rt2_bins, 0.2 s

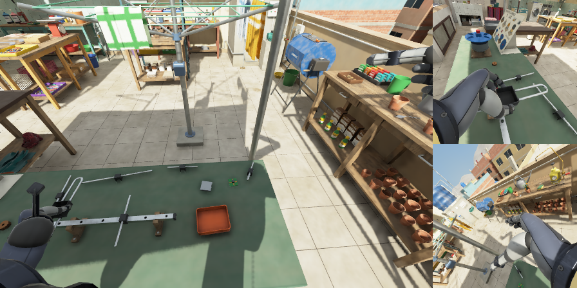R 460 -210 634, 81 48 -33, 48 -87 -11, 96, tips 15 -12 123, 21 106 124, 4 106 125, -13 107 122, -28 104 102. L 291 599 163, 63 19 -75, 29 -96 0, 29, tips 15 -17 124, 14 -75 125, 6 -45 62, -10 -43 56, -22 -42 51. Base. Camera 131 16 721, 71 14 -69, 20 -98 0

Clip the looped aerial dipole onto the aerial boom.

0 128 128 128 128 128 128 0 128 128 128 128 128 128 128 128 128 128 128 128 128 128 128 126 107 113 128 128 127 219 128 128 128 128 127 129 128 128 128 128 128 128 128 128 128 128 128 128
